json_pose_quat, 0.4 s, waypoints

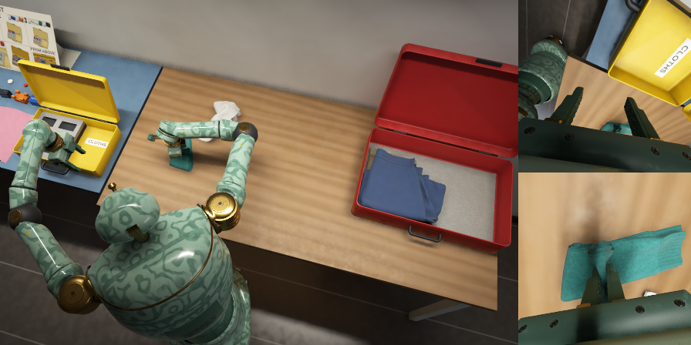R 541 -244 35, 12 -5 -99, 90 -42 13, 9. L 635 102 170, -15 -22 -96, 82 -57 0, 66. Base. Camera -325 -123 1457, 38 -22 -90, -54 -84 -2
{"right": {"position": [0.541, -0.244, 0.035], "rotation": [0.052, 0.843, 0.534, 0.036], "gripper": 0.009}, "left": {"position": [0.635, 0.102, 0.170], "rotation": [0.063, 0.879, 0.458, -0.117], "gripper": 0.066}, "base": [0.000, 0.000, 0.000]}

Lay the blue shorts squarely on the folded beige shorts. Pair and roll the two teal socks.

{"right": {"position": [0.501, -0.215, 0.079], "rotation": [-0.091, 0.920, 0.379, -0.035], "gripper": 0.004}, "left": {"position": [0.635, 0.103, 0.170]}}
